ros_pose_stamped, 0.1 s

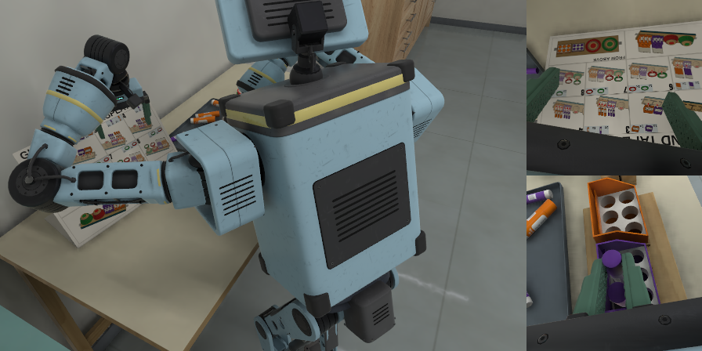R 431 -107 108, 39 -66 -64, -86 -51 0, 18. L 394 341 307, 20 1 -98, 0 100 1, 110. Base. Camera -521 473 833, 66 -39 -64, -53 -85 -3
right_pose: {position: {x: 0.4312, y: -0.1072, z: 0.1083}, orientation: {x: 0.787, y: -0.448, z: 0.368, w: 0.211}}
right_gripper: {position: 0.0176}
left_pose: {position: {x: 0.3937, y: 0.3408, z: 0.3069}, orientation: {x: 0.001, y: 0.995, z: 0.005, w: 0.100}}
left_gripper: {position: 0.1100}
base: {forward: 0.0000, left: 0.0000, turn_left: 0.000}

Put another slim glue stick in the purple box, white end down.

right_pose: {position: {x: 0.4312, y: -0.1072, z: 0.1034}, orientation: {x: 0.788, y: -0.448, z: 0.367, w: 0.211}}
right_gripper: {position: 0.0326}
left_pose: {position: {x: 0.3941, y: 0.3407, z: 0.3068}, orientation: {x: 0.001, y: 0.995, z: 0.005, w: 0.100}}
base: {forward: 0.0000, left: -0.0001, turn_left: 0.000}
